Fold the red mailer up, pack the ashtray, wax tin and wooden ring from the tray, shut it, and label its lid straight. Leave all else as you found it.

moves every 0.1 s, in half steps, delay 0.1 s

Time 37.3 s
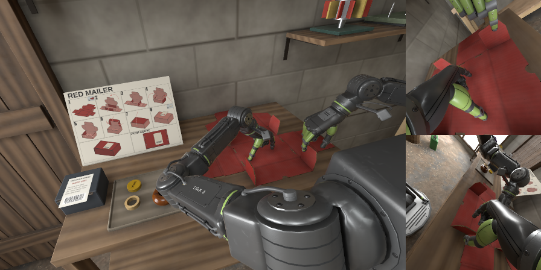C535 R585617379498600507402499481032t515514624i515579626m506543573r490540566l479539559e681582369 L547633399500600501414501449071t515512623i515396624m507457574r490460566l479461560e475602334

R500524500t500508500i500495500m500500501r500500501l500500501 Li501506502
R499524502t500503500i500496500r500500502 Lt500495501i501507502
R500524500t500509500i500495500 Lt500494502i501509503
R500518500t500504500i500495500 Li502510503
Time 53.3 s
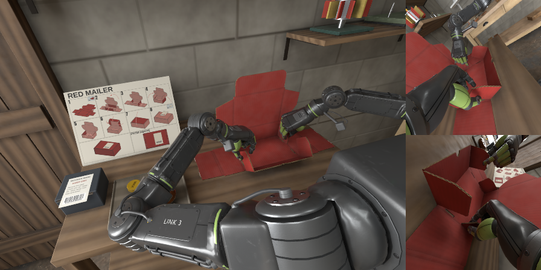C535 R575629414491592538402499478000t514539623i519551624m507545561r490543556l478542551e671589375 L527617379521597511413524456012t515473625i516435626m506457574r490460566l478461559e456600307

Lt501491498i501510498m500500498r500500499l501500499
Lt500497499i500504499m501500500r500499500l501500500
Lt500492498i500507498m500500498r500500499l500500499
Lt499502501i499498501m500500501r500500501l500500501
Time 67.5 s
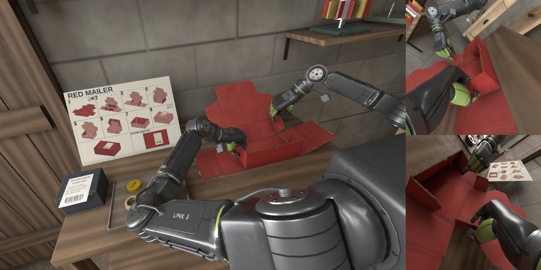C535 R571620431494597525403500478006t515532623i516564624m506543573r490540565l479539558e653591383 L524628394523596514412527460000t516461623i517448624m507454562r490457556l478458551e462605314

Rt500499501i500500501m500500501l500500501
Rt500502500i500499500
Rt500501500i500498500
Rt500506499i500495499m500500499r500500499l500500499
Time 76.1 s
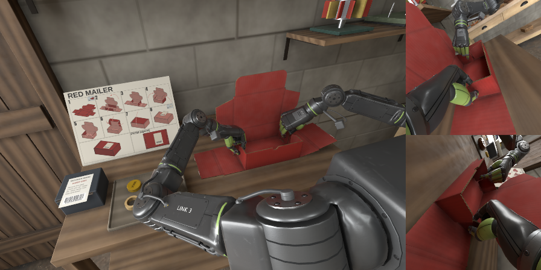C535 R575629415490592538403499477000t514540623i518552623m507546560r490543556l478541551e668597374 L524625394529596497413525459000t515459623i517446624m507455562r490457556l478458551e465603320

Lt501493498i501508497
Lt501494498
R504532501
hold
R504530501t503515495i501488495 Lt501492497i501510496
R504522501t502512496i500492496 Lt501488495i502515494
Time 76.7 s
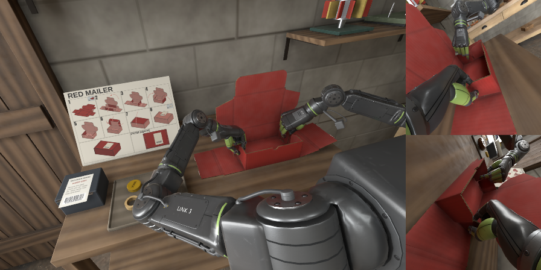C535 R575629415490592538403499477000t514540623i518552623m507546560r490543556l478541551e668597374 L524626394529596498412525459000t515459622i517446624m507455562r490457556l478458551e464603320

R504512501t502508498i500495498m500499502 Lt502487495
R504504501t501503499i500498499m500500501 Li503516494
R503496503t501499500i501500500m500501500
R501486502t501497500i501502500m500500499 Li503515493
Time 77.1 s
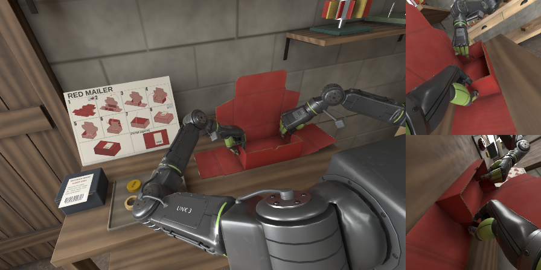C535 R576628415491593537403500477000t514539623i517554624m507546562r490543556l478541551e668597374 L524626394529596498412526459000t516459622i518447625m507455562r490457556l478458550e464603320

R502474501t501495500i501502500
R501454498t500496500
R501442498t500497500i500502500m500500501r500499501l500500501
R509440498497502503500
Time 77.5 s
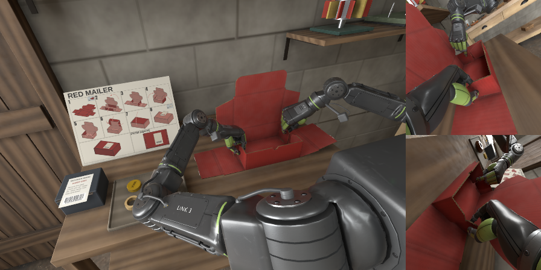C535 R576620415491593537403500477001t514535623i518557624m507546561r490543556l478541551e668593375 L524626394529596498413526459000t516459622i518447624m507455562r490457556l478458550e464603320

R519448499492502506500t500501500i500499500r500500501
R537464502485504510500t500500501i499500500m500499505r500500503l500500501
R553478502479508517500t500497501i497504501m500498513r500498509l501498508
R563488503474510520500t501503500i498499500m500498511l501498507
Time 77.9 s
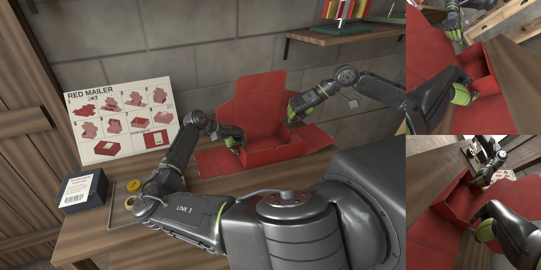C535 R583611415485595528402490481002t514534624i517558624m507544567r490542560l478541554e674591373 L524626394529596498412526459000t516459622i518447624m507455562r490457556l478458550e464603320

R567490504471510521500t501501500i499500501m500499508l501498506
R569494506473510524500t501506499i500496499m500500501l500500501
R571498507475510524500t500501501i500499501m500500501r500500501l500500501
R573502508476510527500t500504499i500496499m499500500r500500499l501500500
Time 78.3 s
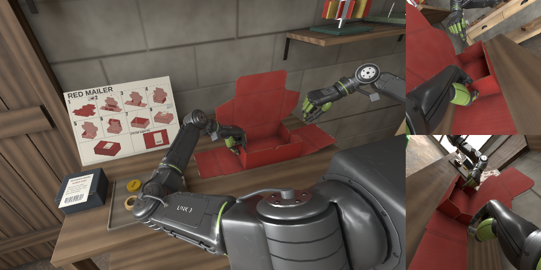C535 R598610415470595510405470493000t515538624i516557625m507544574r490540566l478539559e684592363 L524626394529596498412525459000t516459622i518447624m507455562r490457556l478458550e464603320

R572508509479508530500t500500501i500499501r500500501l501500500e542500453
R573518512487506534500t501505499i501495499r500500499 L499524496494500500500
R573526514492504535500t500502501i500498501r500500501 L499522496496500501500
R569534515497504534500t500503500i501496500 L497520495498500501500
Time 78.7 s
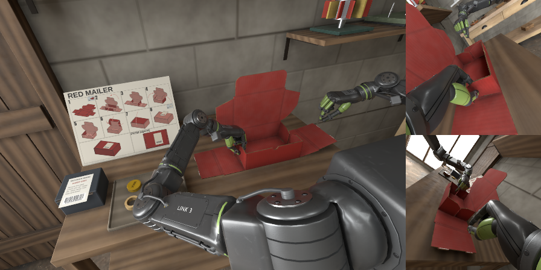C535 R613613417447585503415447502000t516540624i516554625m506543574r490540566l479539559e692593353 L524626394528596499412525459000t516459622i518447624m507455562r490457556l478458550e464603319

R562540515499504535500t499503500i500497500 L497520495500500500500
R551552512500502529500t500505498i501494498m501500500r500500499 L497518495500500500500
R537562510500502521500t501512496i502487495m501500497r500500497l500500498e478552490 L497516495499500502500
R517566505499500510500t501505498i501495498l500500497 L499514496499500502500
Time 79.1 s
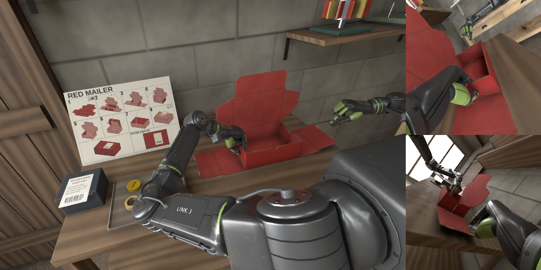C535 R625623420430572504429430504000t515541624i517552625m506543573r490540565l479539559e691602349 L524626394528596501412526460000t516458622i518446624m507455562r490457556l478458551e464603319

R504564501m500500497r500500497
R496538499m500500497r500500497l500500498
Rt500504499m500500497l500501498
Rr500501498
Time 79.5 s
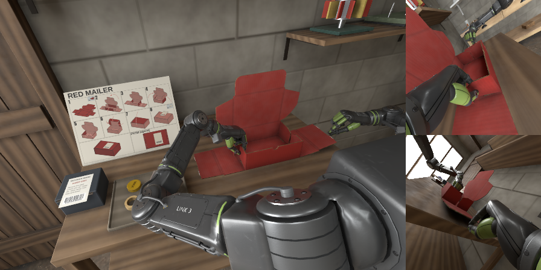C535 R625632420429571504430429504000t515541624i517552625m507544569r490540561l479540555e688607349 L525626394528596501412526460000t516458622i518446624m507455562r490457556l478458551e464603318

hold
hold
Rt501504499i501496499
hold
hold
Rt500503499
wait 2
R480504497
R463510492
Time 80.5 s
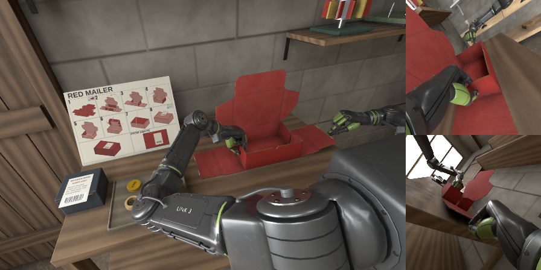C535 R625632420430571504429429504000t515541624i517552626m507543568r490541561l479540555e687607349 L525626394528596501412526460000t516458622i518446624m507455562r490457556l478458551e464603318

R453506489
R457496490
R471478492501500502500t500503498i500497499
R483464493501500504500
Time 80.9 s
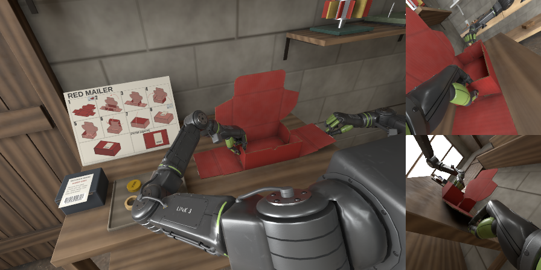C535 R617633418429571504429429504000t515540625i517550625m507543568r490541561l479540555e687609348 L525626394528596501412526460000t515458622i518446624m507455562r490457556l478458551e464603319

R485456494500500506500 L497514497500500500500
R481456495500500506500e508488500 L497516497502500501500
R479458494501500504500t500501499i500501500m500500501r500500501l500500501
R477462492501498502500t500496500i499507501m500500504r500500502l501499503 L497514495501500502500
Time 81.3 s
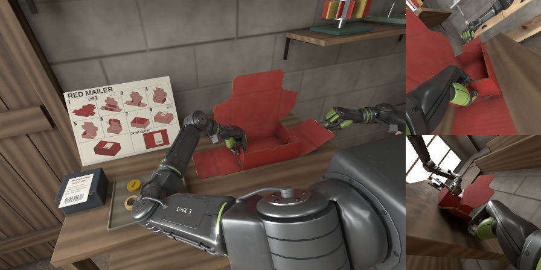C535 R613624417427568504432426504000t515540624i517551625m507543568r490541561l479540555e688607348 L524626394528596502412527460000t515458622i518446624m507455562r490457556l478458551e464604318

R475464491499496502500t500491500i499511500m500500506 L497514495501500502500
R475468493500496500500i499511500r500500502l500499503
R483480495i499509500r500500502
Rt500499500i499506500r500500502l500500502
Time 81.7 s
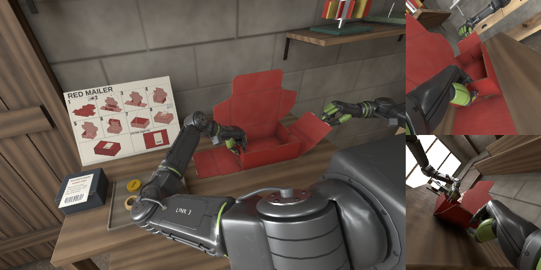C535 R609617416426567502433426502005t515532624i516560625m507543574r490541563l479539558e688606349 L524626394527596504412527461000t515458622i518446624m507455562r490457556l478458550e463604317

R498498499t500500501r500500502
Rt500501501
Ri499502501
Ri499501501
R492494498t501498500i499504501
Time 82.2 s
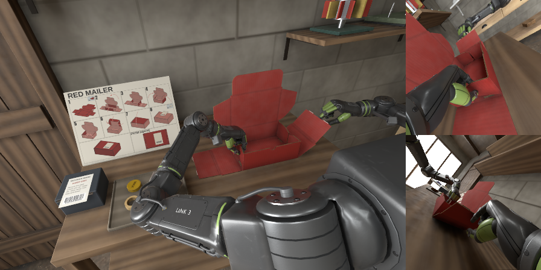C535 R608616416426567503433426502007t515532625i515564625m507544574r490541565l479539560e688606349 L524626394527596504412527461000t515458622i518446624m507455562r490457556l478458550e463604317

R475484493500496500500t500498500i499503500 Lt504488496i501516493
R459476491500494500500t500495500i499506500
R455476490500494500500 L497514497
R459480491500494500500t500494500i499507500
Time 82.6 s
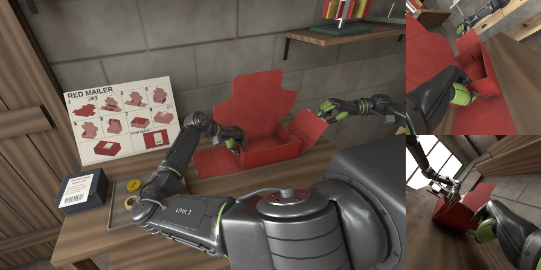C535 R603613415426567500433426500011t515529625i515567626m507544574r490541565l479539560e686606352 L524626394527596504412526461000t514458622i516446624m507455562r490457556l478458551e463604317

R463486492500492500500i500506500
R463488492500492500500t500495500i500508500e485500519
R461490491500492500500e485500519
R461492491500492500500t500495500i500507499
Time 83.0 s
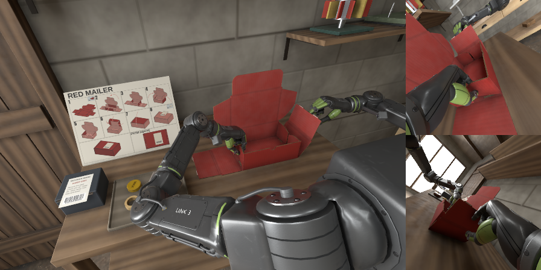C535 R595610413426567496433426497020t515523625i515574626m507544574r490541565l479539560e682606356 L524626394527596504412526461000t514458622i516446624m507455562r490457556l478458551e463604317

R461498491500492500500
R460500493500494500500t501494500i501507499
R460504493500494500500
R465504492500494500500t500496500
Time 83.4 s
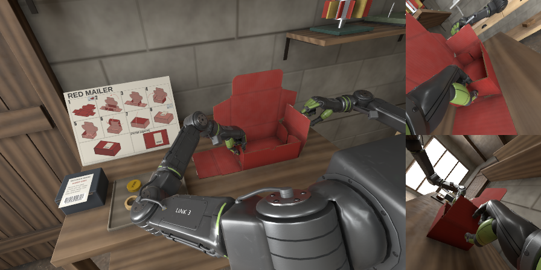C535 R587610411426567492434425493029t515518625i515580624m507544574r490541565l479539560e677609360 L524626394527596504412527461000t514458622i516446624m507455562r490457556l478458551e463604317

R469506492
R473504493i500500501
R475504493i500499501
R475506493i500498501
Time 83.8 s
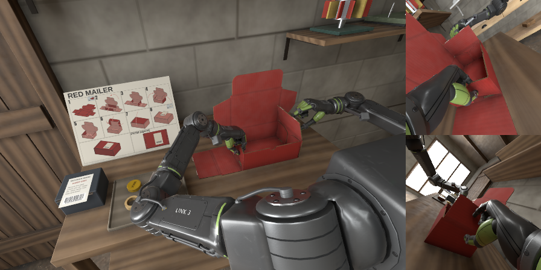C535 R580611410426567490434425492032t515515625i515582625m507544574r490541565l479539560e674610361 L524626394527596504412527461000t514458622i517446624m507455562r490457556l478458551e463604317

R475508493501500496500
R475510493502500492500i500499500
R477510494501500488500e498486514 L499512498
R481510495503500482500i500499500 L499508498496500501500
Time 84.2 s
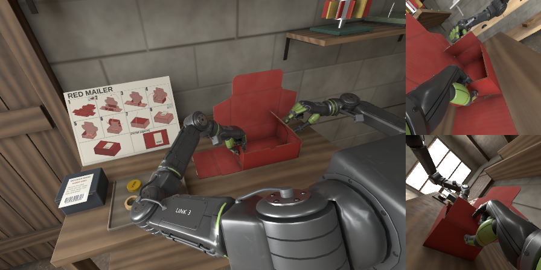C535 R576613409428569491431428491031t515515625i515579625m507544574r490541565l479539560e672610363 L524626394527596504412527461000t514458622i517446624m507455562r490457556l478458551e463604318

R483508495505500474500 L499506498494500500500
R485506496505500466500t500502499i500498500 L499504498494500498500
R487506496504500462500t500501500i500500501 L499504498494500498500
R488506497505502460500t500501500i500499500 L499502498
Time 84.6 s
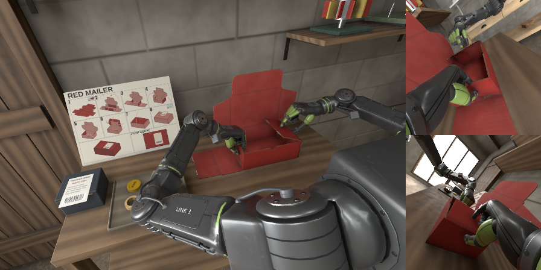C535 R573616408444583493418444489029t515516624i515577625m507544574r490541565l479539560e672603368 L524626394528596501412526460000t514459623i517446624m507455562r490457556l478458550e464603318

R488508497507502460500t500506500i500494500m500500499r500500499l500500499
R490510497507500460500t501511498i501489498m500500497r500500497l500500497
R492512498505500460500t501517497i502483497l501500497
R492512498505500460500i502484497m500500497r500500497
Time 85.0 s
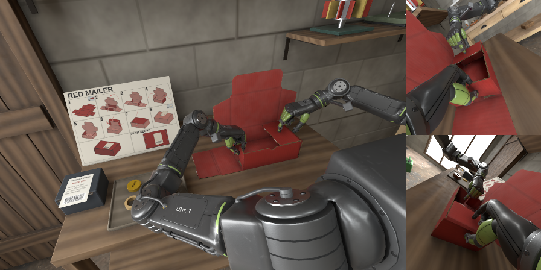C535 R572618408470595496405470488024t515520624i515574625m507544572r490541564l479539558e667595375 L524626394528596501412526460000t514459623i517446624m507455562r490457556l478458550e464603319

R492512498505500460500i501488498m500500497r500500497l501501498
R494512498505500460500t500508499i500497500m500500497l500500498
R494512498505500460500t500508499m500500497r499501498l500500498
R494512498506500462500t500511498i500495499m500500497r499501498l500501498
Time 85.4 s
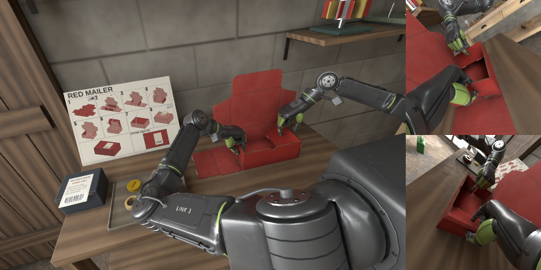C535 R572621408500600500401500487015t515525623i516565624m507544569r490541560l479539555e659588381 L524625394528596500412525460000t514459623i517446624m507455562r490457556l478458550e464603319

R497512497506500464500t501512498i500493499e459470522 Lt505487494
R499510498504500470500t501513497i501493498m500501498
Rt502514497i501492498r500501499 L501504498
R499504498499498496500i501492498m500501499r500501498l500501499
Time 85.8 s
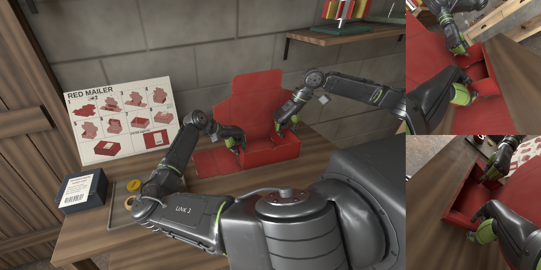C535 R573622409523597504404524488010t515528623i516562623m507544566r490542559l479541554e652583385 L524626394528596500412526460000t515459622i517447624m507455562r490457556l478458550e464603319

Rt501511498i500495500m500500498l500501498
Rt501508498i500498500r500501498
Rt501504500i500502501m500500498
Rt500503500i500503501
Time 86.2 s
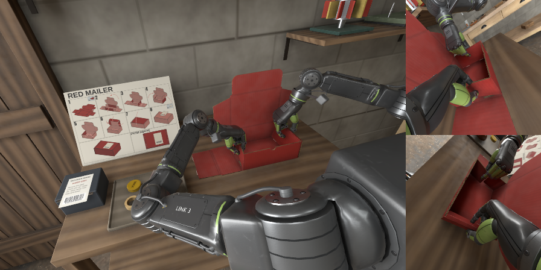C535 R573622409524597503404525488008t516529623i516560624m507544564r490543557l478542552e652583385 L524625394528596500412526460000t515459622i517447624m507455562r490457556l478458550e464603319

R499500498500500500500t501511498i501496499m500500502r500499501l500499501
R501500498501500496500t502522493i502484494
R501498498500500494500t502522492i502482493
Rt502524491i503481493
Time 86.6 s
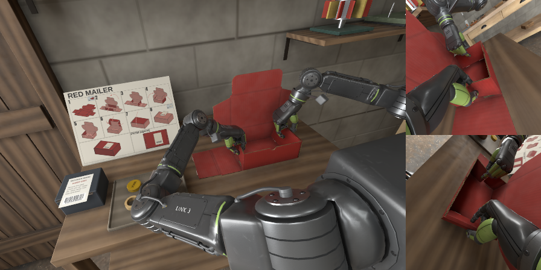C535 R574623409527596504404527488003t516533623i516558623m507544565r490542558l478541552e651582385 L524625394528596500412526460000t515459622i517447624m507455562r490457556l478458550e464603319

R499496498498498508500t502521492l501500500
R503496497497498524500i503485494
R505496497495498534500t503523490i503483493
R509496498494500538500t503524490i503481492m500500499
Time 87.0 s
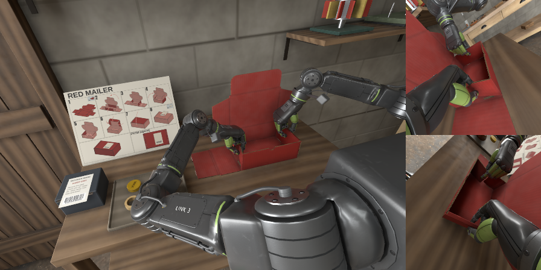C535 R574622409517598503402518487000t516537622i518555623m507544565r490542558l479541553e657585383 L524625394528596500412526460000t515459622i517447624m507455562r490457556l478458550e464603319

R511496499496500538500t502525489i501479490
R510496501496500538500t502525489i501476488r500501499l500501499
R510496501494500538500t504526488i505474487
R510496501494500538500t504526488i505472485m500500499
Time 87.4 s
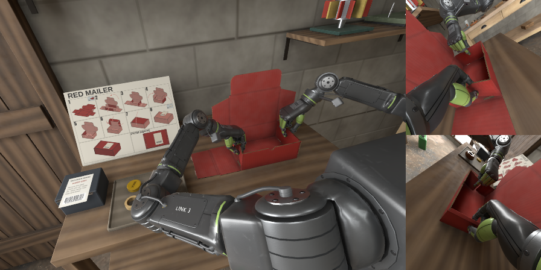C535 R575622409490599499401489487000t516539622i517557624m507544565r490542557l478541552e666592377 L524625394528596500412526460000t514459622i517447624m507455562r490457556l478458551e464603319

R510496501496500538500i506470484
R510498501496500536500t505526487i507468483r500500499
R508500500496500530500e518522478
R504498499498500516500
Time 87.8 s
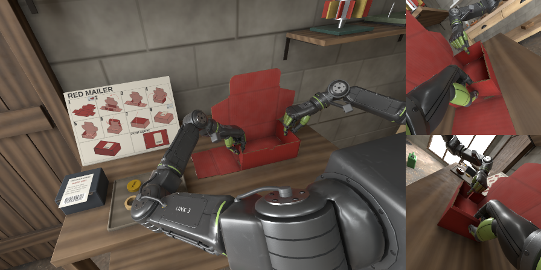C535 R575622409464593495408463488000t515542621i516559625m507544564r490543557l478542552e672599370 L524625394528596500412526460000t514459622i517447624m507455562r490457556l478458550e464603319

Rt505524488i507468482m500501499l500500499
hold
hold
hold
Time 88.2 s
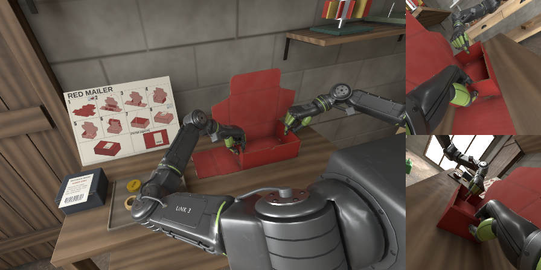C535 R576622409460592495409460488000t515542621i516559625m507545563r490543556l478542551e672598370 L524625394528596500412526460000t514459622i517447624m507455562r490457556l478458550e464603319

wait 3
R499502496509504496500t505521491i506469484
R496508493522508489500t505517493i506473487
R494512492528510487500t504514495i504476489
R494516492531510486500t504513495i504478490
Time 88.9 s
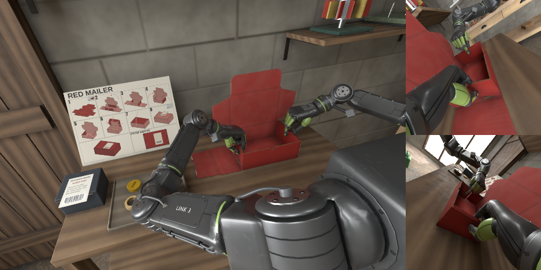C535 R576622409465594506407466488000t515541622i516558625m507545563r490543556l478542551e675596369 L524625394528596500412525460000t514459622i517447624m507455562r490457556l478458550e464603319

R496522493531508486500t504512496i504479491
R496528491528506489500t504511496i502480491
R498534493523506492500t504511497i502481492
R498532493518504495500
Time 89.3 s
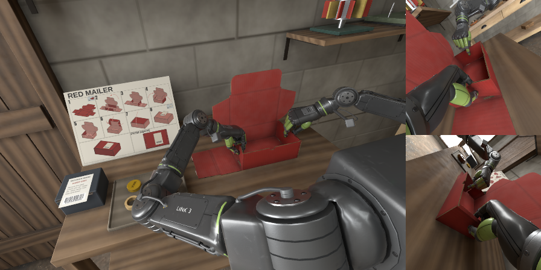C535 R575624409473592528404476487000t515539622i518557625m507545563r490543556l478542551e677595368 L524626394528596500412526460000t514459622i517447624m507455562r490457556l478458551e464603319

R499532496509502496500t502514495i501484494
R501536496t502514495i499485494
R501538496499500496500
R501540496
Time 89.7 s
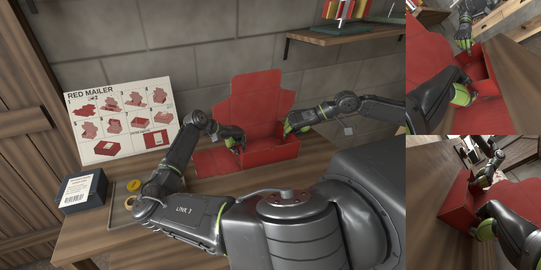C535 R575625409474590536404477487000t514538623i518556625m507546562r490543556l478542551e678596367 L524625394528596500412526460000t514459622i517447624m507455562r490457556l478458551e464603319

hold
Rt503514495i501486494
hold
hold
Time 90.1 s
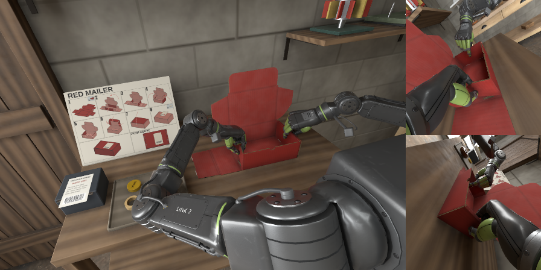C535 R575625409474590536404477487000t513538623i516556624m507547562r490543556l478542551e678596367 L524625394528596500412526460000t514459622i517447624m507455562r490457556l478458551e464603319

R499532502t505523490i504478489 L501494498t506490497i502511495
R496528501t506529485i506472484 L501482498t505494498i501508497
Rt506530485i506471484 L500476500t501498499i500503499
R498528501 L498476501t499500499i499499500
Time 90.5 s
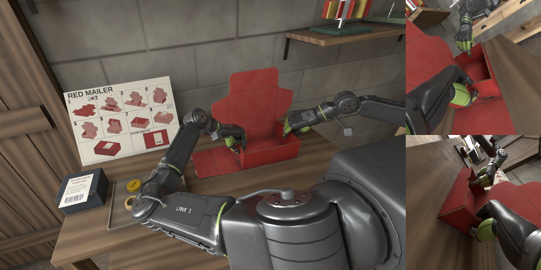C535 R574625409474590536403478487000t513538623i517555624m507546561r490543556l478542551e677596368 L524623393527596500412525460000t515461623i517447624m507455562r490457556l478458551e464602319

L498474501t500502500i500497500
L498468499t500502500i500496500
L500452500
L498438499e491468510
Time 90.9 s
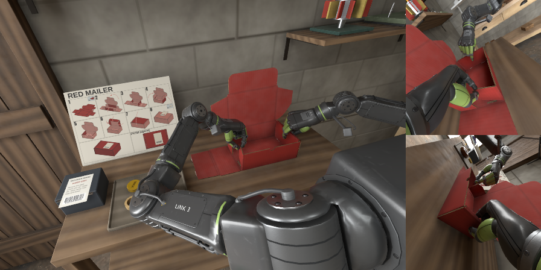C535 R574625409475590536403478487000t512538623i517555624m507546561r490543556l478542551e677596368 L524615393528596500412525460000t514463623i517443624m507455562r490457556l478458551e463599321

L488442499500498500500i499498500m500500502r500501501l500501501
L470458496502496499500t501504502i499497501m500501512r500503510l501503509
L441476494507496496500t502500501i500501500m500501511r500503509l501503508
R502528501497500497500 L415494493512494493500t501500502i500501501m500501509r500502508l501501507
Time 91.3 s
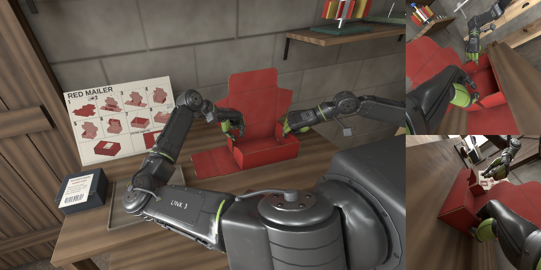C535 R574625409474590536403478487000t512538623i517555624m507547561r490543556l478542551e677596368 L518606392529596503413528459002t515466624i516440625m507457571r490460563l479461557e459595318

R504528501496500501500 L398506493515492492500t501491498i501508498m500500502r500500502l500500502
R506528502494500507500 L391512491517490490500t500498501i500502501m500500501r500500501l500500501
R510528503493498511500 L392520487517490484500t500494498i500505498
R512528503494498513500 L395530483516492480500t501489496i502511496m500500497r500500497l500500498
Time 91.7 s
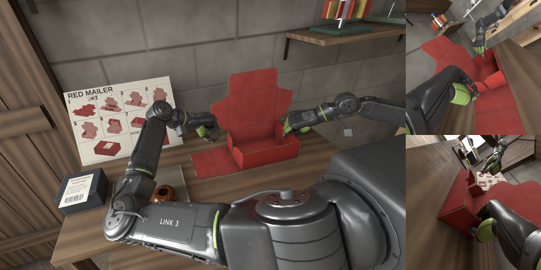C535 R574625409469589534405472487000t512538623i517555624m507547562r490543556l478542551e679596366 L495608390536591518419540457000t515461624i516445625m507457574r490460566l479461559e454597304

R512528503494500515500 L401540481517494476500t500497501i500503501m499500500r499500500l501500500e493518444
R513528506494500515500 L412546480516494473500t500500502i500500502r500500501l500500501
R511528505492500512500 L434554484512494478500t500499501i500502501m500500502r500500502
R509528505493500509500 L459558491508496486500t501492497i502509497m501500500r500499500l500499500
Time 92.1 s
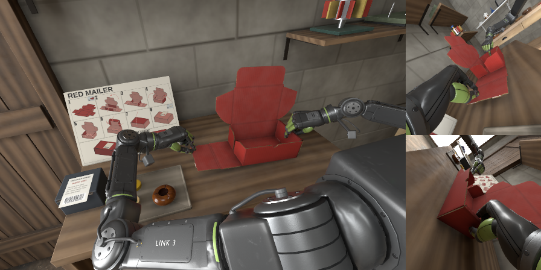C535 R576625409459585532409460488000t512538622i517555624m507547562r490543556l478542551e682598362 L477617386551581530430559459000t515460625i516446626m506457574r490460566l479461560e454602295

L482538497t502480492i504520492m500500497r500500497l500500498
R503528503498498501500 Lt502477490i504523489l501500497
L501500502t502486495i503514495m500500497r500500497l501499497
Lt501496499i501504499m500500497r500500497l501499497
